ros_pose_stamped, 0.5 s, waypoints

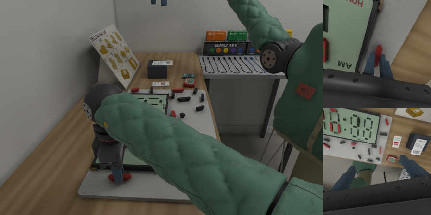R 555 -419 408, 0 0 -100, 0 -100 0, 110. L 820 5 35, 0 0 -100, 29 96 0, 13. Camera 832 403 450, -28 -82 -50, -94 33 -3
right_pose: {position: {x: 0.5552, y: -0.4187, z: 0.4081}, orientation: {x: -1.000, y: 0.000, z: 0.001, w: 0.001}}
right_gripper: {position: 0.1100}
left_pose: {position: {x: 0.8205, y: 0.0052, z: 0.0352}, orientation: {x: -0.145, y: -0.989, z: -0.001, w: 0.003}}
left_gripper: {position: 0.0127}

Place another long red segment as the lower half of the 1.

right_pose: {position: {x: 0.5548, y: -0.4187, z: 0.4083}, orientation: {x: -1.000, y: 0.000, z: 0.001, w: 0.001}}
left_pose: {position: {x: 0.7837, y: -0.0341, z: 0.0740}, orientation: {x: -0.172, y: -0.985, z: -0.001, w: 0.001}}
left_gripper: {position: 0.0000}
